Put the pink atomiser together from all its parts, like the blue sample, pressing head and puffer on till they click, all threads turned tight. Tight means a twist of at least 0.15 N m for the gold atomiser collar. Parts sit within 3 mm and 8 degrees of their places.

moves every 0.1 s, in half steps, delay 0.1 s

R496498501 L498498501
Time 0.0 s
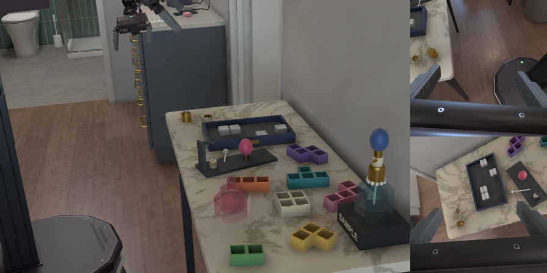C522 R478561612555579525498531405110e376486558 L425603719503564424401512506110e361515797

B500498499
B501494496
B502488491
B503481486
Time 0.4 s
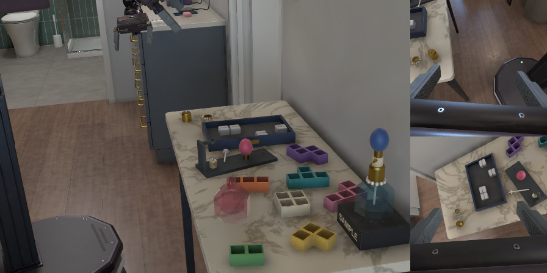C522 R478560610556580524497531405110e376486557 L426602717502564423401512507110e362515796

B504474482
B505469478
L498500494 B506464474
B506459471
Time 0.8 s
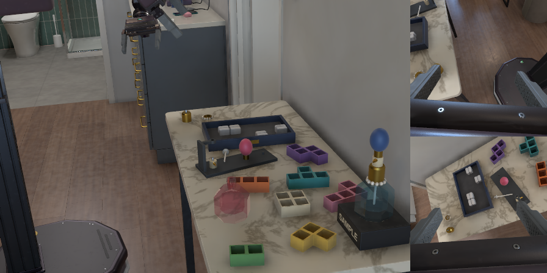C522 R481560591557580521492531405110e376486546 L436603701497564423402511513110e375515785

B507455468
L498498499 B507451465
B507447462
B507444460
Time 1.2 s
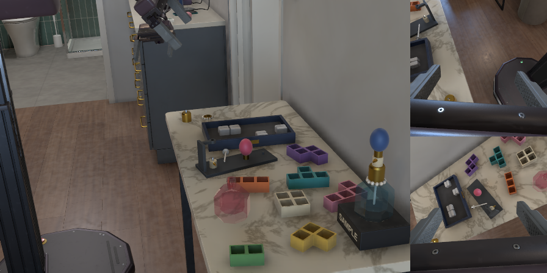C522 R483560559559580515482531407110e374486526 L450603674489564424403511523110e397515764

B508442459
B508440458
B508439457
B508439456
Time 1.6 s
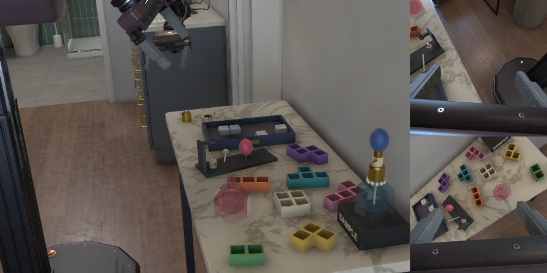C522 R481561518560580507470531410110e368486500 L463603636480564426407511535110e421515734

B509439456
B508440457
B508442459
B508444460
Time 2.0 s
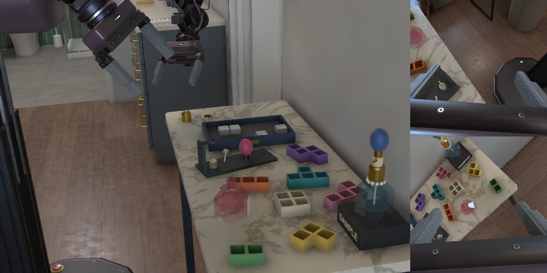C522 R473561476561580499458531415110e359486474 L471603596470564430413511548110e443515698

B508447462
B507450464
B506454467
B506459471
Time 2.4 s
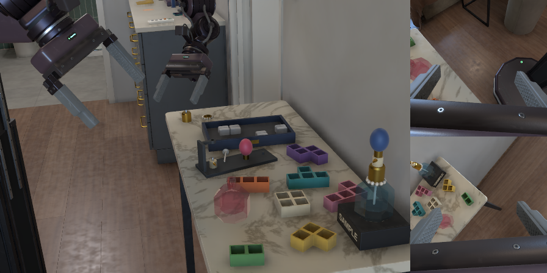C522 R462561442560580492449531420110e348486452 L474603561462564434419511557110e458515665

B505464474
B505469478
B504474482
B503480486
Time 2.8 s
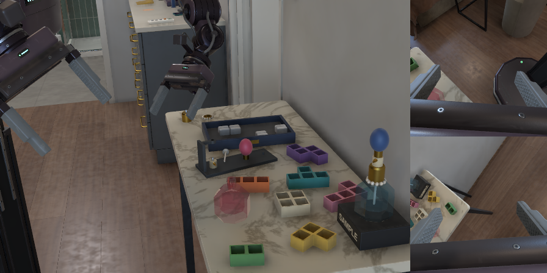C522 R453561420559579488443531424110e339486438 L473603538457565437423511563110e466515641

B502486490
B502493494
hold
hold
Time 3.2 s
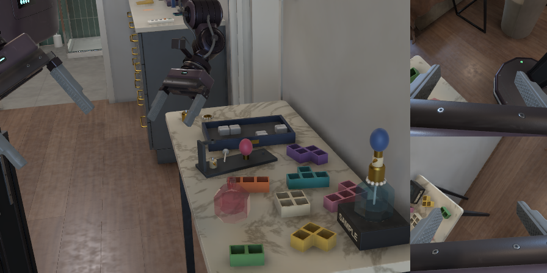C522 R449561412559580486441531426110e335486432 L473603529456565438425511565110e469515631

hold
hold
hold
hold
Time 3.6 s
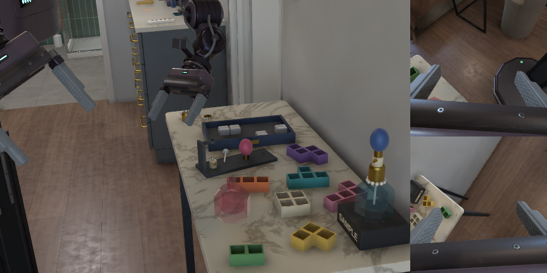C522 R449560413559580486441531426110e335486432 L473603530456564438425511565110e469515631

hold
hold
hold
L500504523510488506500
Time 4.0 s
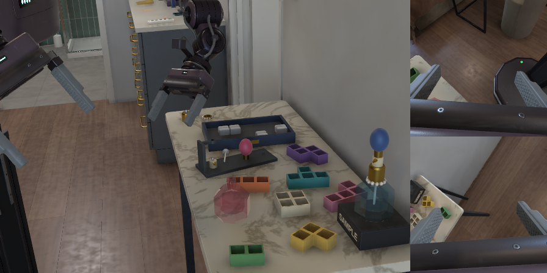C522 R449561413559580486441531426110e335486432 L473603530456564438425511565110e469515631

L502508545522474511496
L503512567531462515500
L506516583537454515492
L507520595540450516500
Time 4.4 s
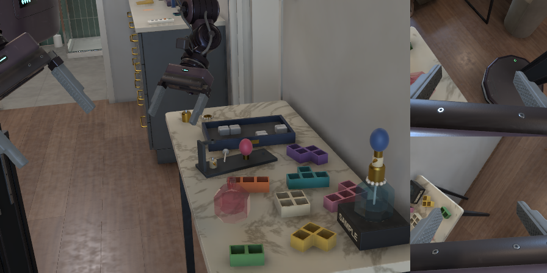C522 R449561413559580486441531426110e335486432 L474605541463572441412494547102e466515637

L506520602540448516497
L505522606541446516500
L506522608541446514496
L507524612540446510500
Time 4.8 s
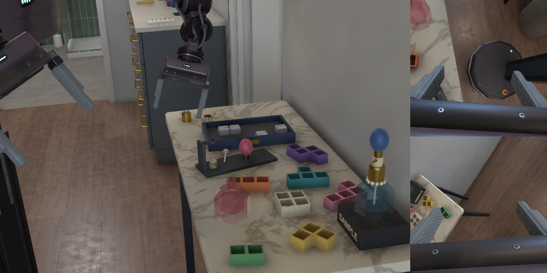C522 R449560413559579486441531426110e336486432 L475610563475585453404474503095e457513650

L506524616537446507496e459490540
L507526618535444505500
L506526616533442501497
L506528614531440498500
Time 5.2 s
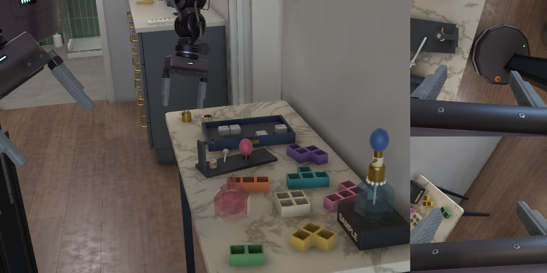C522 R449560413559580486441531426110e336486432 L477615589488594470414474455088e446511659

L507528612528438495496
L507528612527438493500
L508528610524438489497
L508530610519436487500
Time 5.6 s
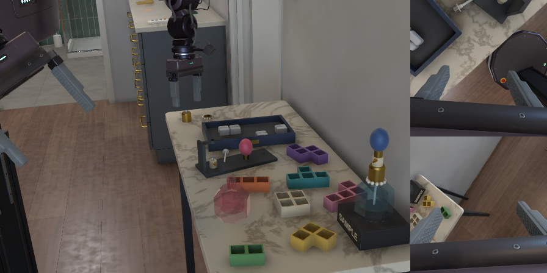C522 R449560413559580486441531426110e336486432 L479622614502599488445491417081e434513666

L508530610519436485496
L506530608516438481500
L506530608513438478496
L506532608512438476500
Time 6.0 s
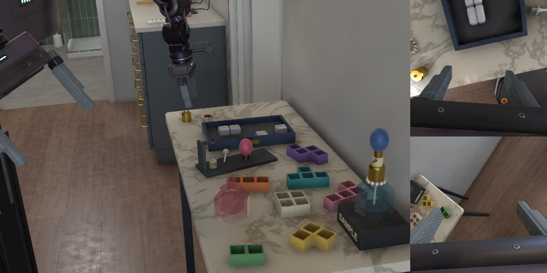C522 R449560413559580486441531426110e336486432 L481629638516599505491506401073e423514670

L508532608509438473497
L507530606506438469500
L507528604504440468497
L509530595501444467500
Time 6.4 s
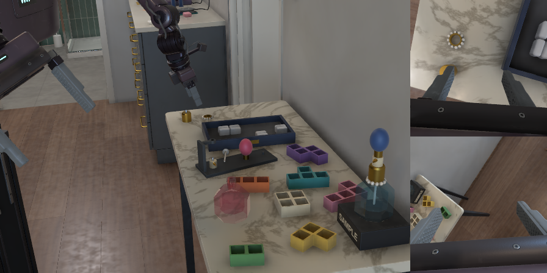C522 R449560413559580486441531426110e336486432 L482636662530593522540509409067e418514672

L509530580500450469500
L512532555501472481500
L514532529500492494500
L509520510e518514491
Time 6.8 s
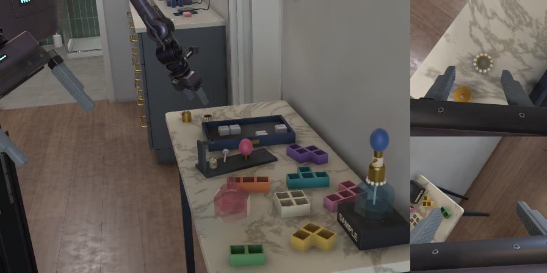C522 R449560413559580486441531426110e336486432 L485643677538587533565500424067e421516671

hold
hold
hold
L498498501
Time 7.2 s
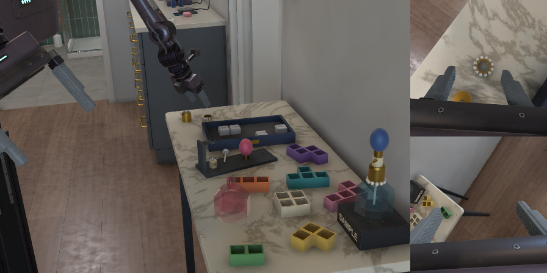C522 R449560413559580486441531426110e336486432 L486645678538587532565500424067e424517670

hold
L506510498500500500491
L514528498
L518540499501500498487
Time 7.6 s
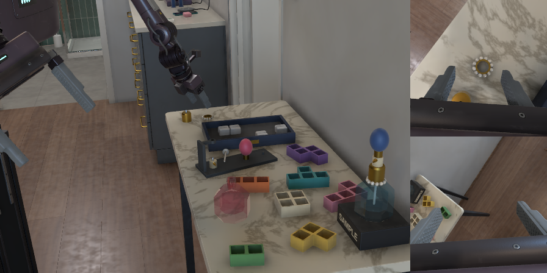C522 R449560413559579486441531426110e336486432 L487647678538587532565500424067e425518670

L519540503
L517536508500500500500e528532482
L513532511
L506522509
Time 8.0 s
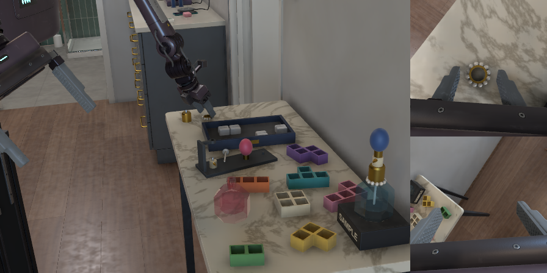C522 R449560413559580486441531426110e336486432 L491656679538587533565500424054e433525665

L502508501
hold
hold
hold
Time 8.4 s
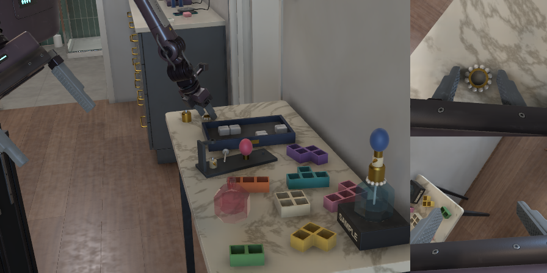C522 R449560413559579486441531426110e336486432 L492658680538587533565500424054e435527664

hold
R496500499 L498498501
hold
R496498499
hold
L498498501
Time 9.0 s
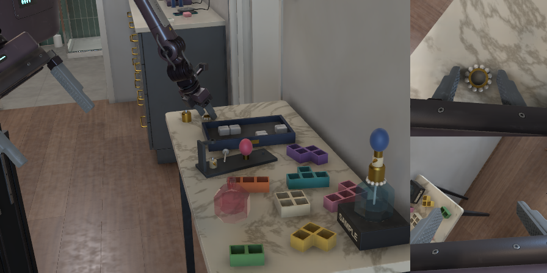C522 R449560413559580486441531426110e335486432 L492658680538587533565500424054e435527664

L498498501500500500479
hold
hold
hold
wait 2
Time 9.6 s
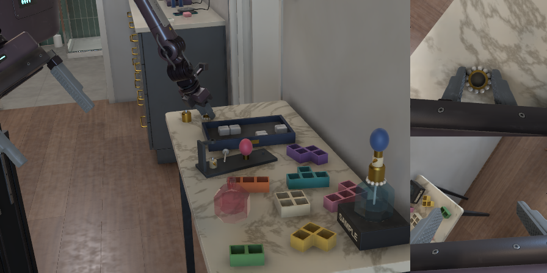C522 R449560413559580486441531426110e335486432 L492658680538587533565500424037e435527664

hold
L498498501500500500495
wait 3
L499468490
L500438477500502500500
L504434443500514500500
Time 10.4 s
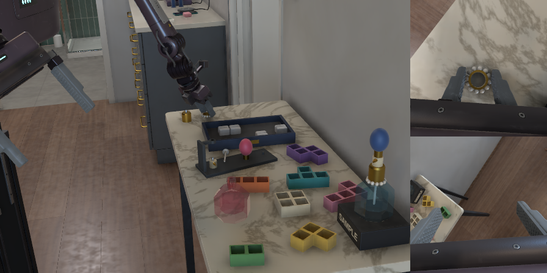C522 R449560413559580486441531426110e335486432 L492653679538587533565500424037e433525665

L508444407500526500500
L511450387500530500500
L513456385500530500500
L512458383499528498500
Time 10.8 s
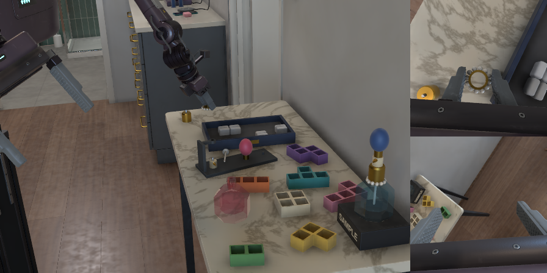C522 R449560413559579486441531426110e335486432 L494641658543587525550500413037e427519669

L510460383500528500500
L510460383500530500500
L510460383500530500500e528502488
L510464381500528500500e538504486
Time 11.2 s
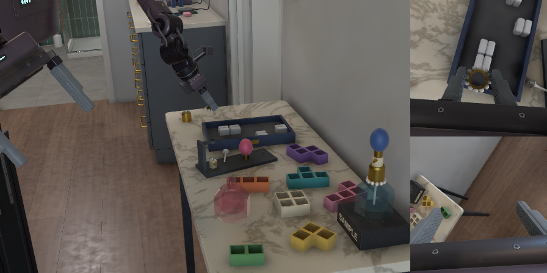C522 R449560413559580486441531426110e335486432 L497632632548586515529500404037e428519668

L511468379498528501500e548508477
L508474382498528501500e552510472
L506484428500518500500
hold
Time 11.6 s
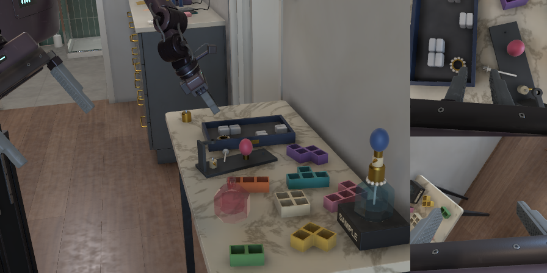C522 R449561413559580486441531426110e335486432 L500626607550587504508500400032e438520664

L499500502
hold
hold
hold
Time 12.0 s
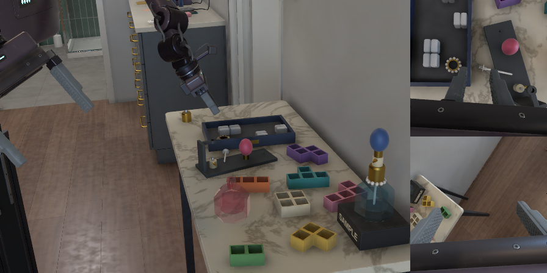C522 R449560413559579486441531426110e335486432 L500626606550587504508500400032e439520663

L502508506500484500503
L502518514501466502507
L504524522499452504500
L505530526499444504512
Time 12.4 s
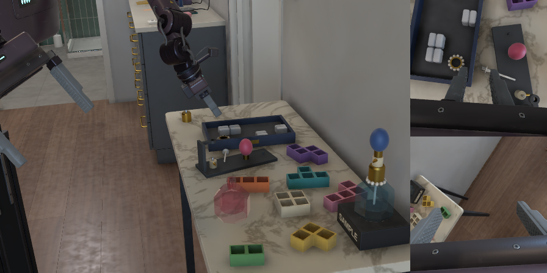C522 R449560413559580486441531426110e335486432 L500628608547587512525500403033e442522661

L502532524499440502500
L500532525499436502504
L500532525497436503500
L502532522497438503503e533534452
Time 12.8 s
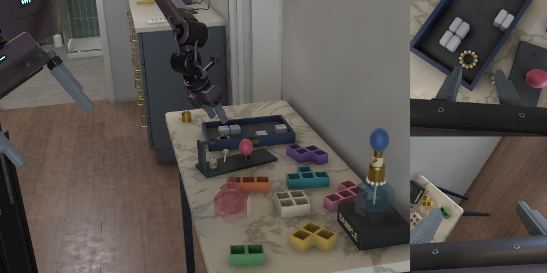C522 R449560413559580486441531426110e335486432 L501636613535589530566500425048e451529652

L502532522499444502500e529528455
L501530520499454502500
L501534518498474501500
L505532517
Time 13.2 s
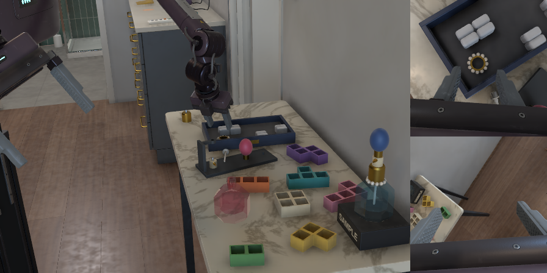C522 R449561413559580486441531426110e335486432 L502643618520590539589500455051e457536643

L503520512500500500500
hold
hold
hold
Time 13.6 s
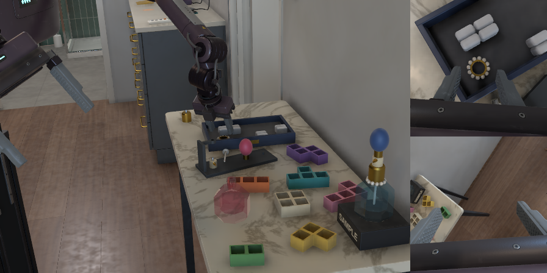C522 R449560413559579486441531426110e335486432 L503647620519590539590500456051e457538642

L505514509500500500497
L508532516
L507536517
L504530514
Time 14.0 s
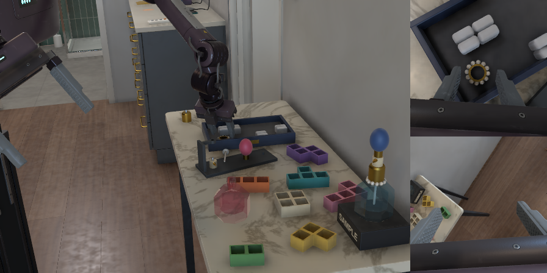C522 R449560413559580486441531426110e335486432 L504651622519590540590501456051e457539641

L503516510
L499504504
hold
hold
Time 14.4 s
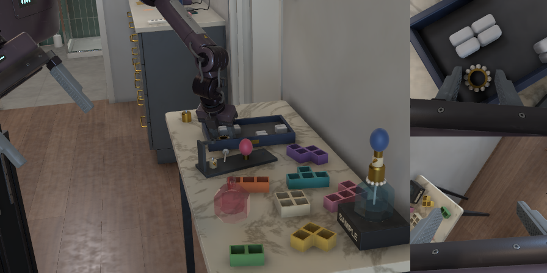C522 R449560413559580486441531426110e335486432 L505654623519590539590500456048e457541640

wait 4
R497498505
R497496505
hold
R499498502
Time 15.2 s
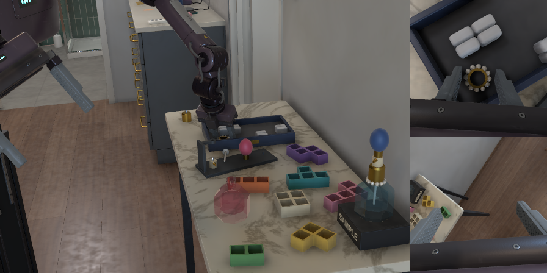C522 R449560413559580486441531426110e335486432 L505654623519590539590500456048e457541640

hold
hold
L499500502500500500485
hold
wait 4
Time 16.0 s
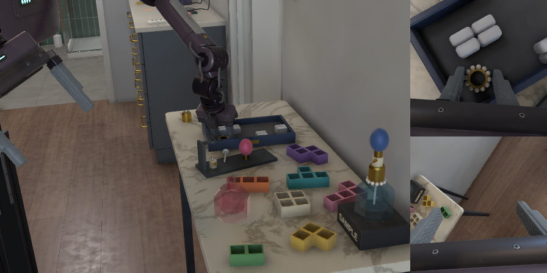C522 R449560413559580486441531426110e335486432 L505654623519590540590500456039e457541640

hold
hold
L498500501500500500493
L498500501500500500504
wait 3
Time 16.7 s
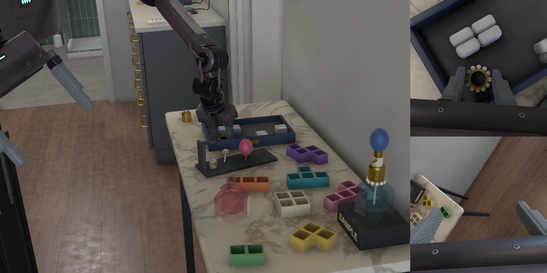C522 R449560413559580486441531426110e335486432 L505654623519590540590500456038e457541640

hold
hold
hold
L498470494499500498504
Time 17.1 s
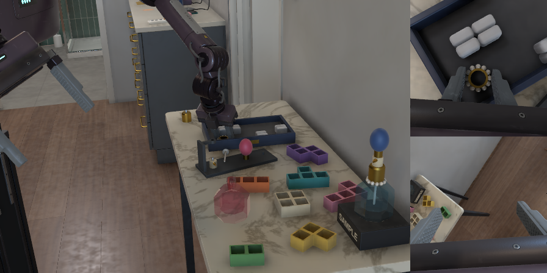C522 R449560413559580486441531426110e335486432 L505654623519590540590500456037e457541640

L499440482498504499500
L503430450498522501500
L503434417501540502500
L506440397502548499500e527480476
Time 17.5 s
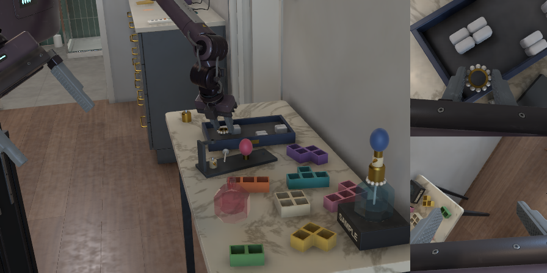C522 R449560414559580486441531426110e335486432 L505644618522590537586499449037e457537643

L506446391502548499500
L504450389500548500500
L503452387500548500500
L503456387500548500500
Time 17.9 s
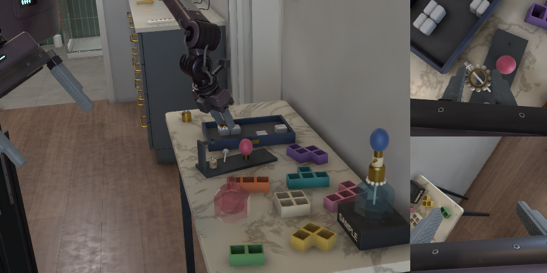C522 R449560413559580486441531426110e335486432 L506632594534590527562500421037e462533638

L502464384500548500500
L502474382498550501500e527490445
L501482380498550501500
L503488377498550499500
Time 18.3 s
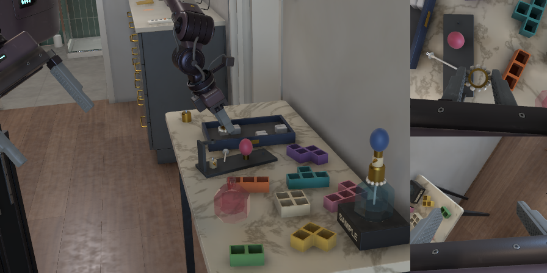C522 R449560413559580486441531426110e335486432 L507624568542590513529500404037e468531627

L501496378498548499500
L499500378500548500500
L499504380500548500500
L499508386498546499500
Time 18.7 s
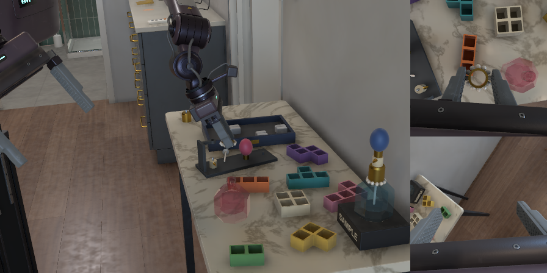C522 R449560413559580486441531426110e335486432 L508623540544590497491501400037e473532612

L499514401498542499500e506498436
L497524435498528501500
L499532471498512501500
L498524494
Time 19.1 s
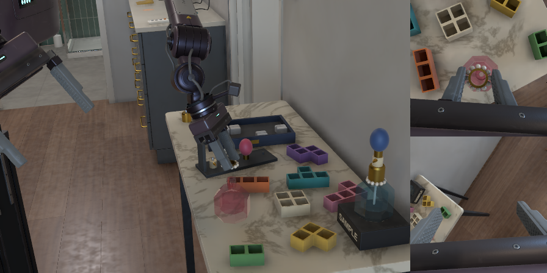C522 R449560413559580486441531426110e335486432 L508627518541590484462500407037e474532598

hold
hold
hold
hold
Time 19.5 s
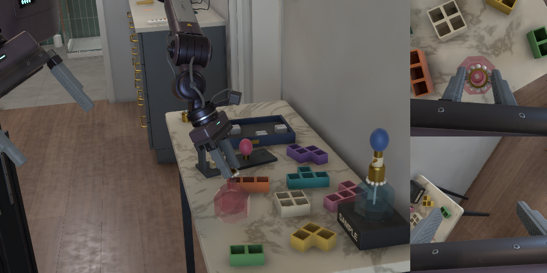C522 R449560413559580486441531426110e335486432 L508630517541590483461500408037e473534597

hold
hold
L499500504
hold
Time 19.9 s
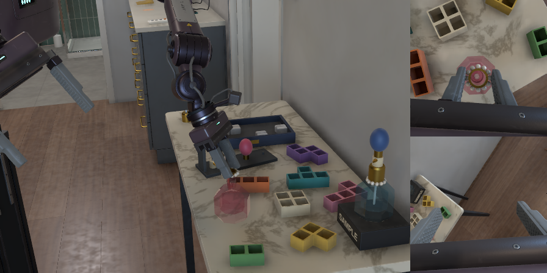C522 R449560413559580486441531426110e335486432 L508630517541590483461500408037e473534597

L497498505
hold
hold
L501504502
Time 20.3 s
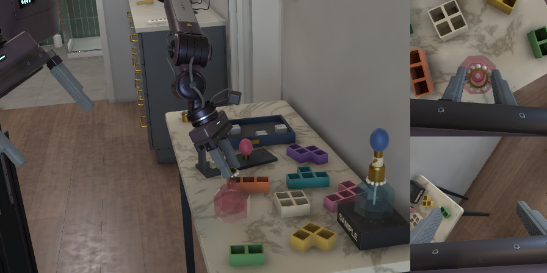C522 R449560413559580486441531426110e335486432 L508630518541590483461500408037e473534598

L502508501
L501512502
L499514502
L497516503
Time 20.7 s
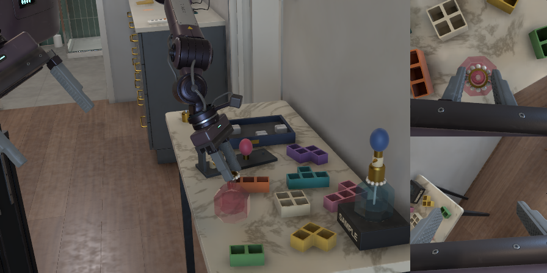C522 R449560413559580486441531426110e335486432 L508633517540590483461500408037e473534597

L499518502
L499520504
L499520502
L499512502
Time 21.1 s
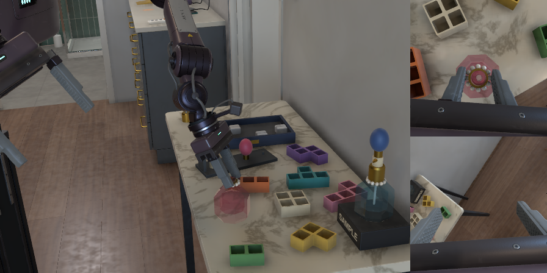C522 R449560413559580486441531426110e335486432 L508637518540590483461500408037e472537596

hold
hold
L498498501500500500521
hold
hold
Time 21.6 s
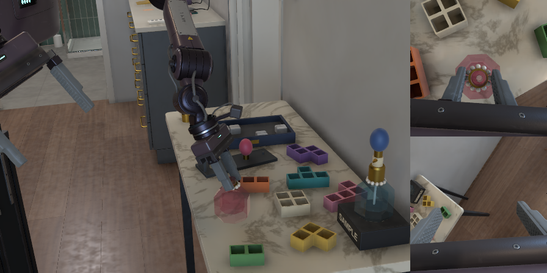C522 R449560413559580486441531426110e335486432 L509638518541590483461500408037e472537596

hold
hold
hold
hold
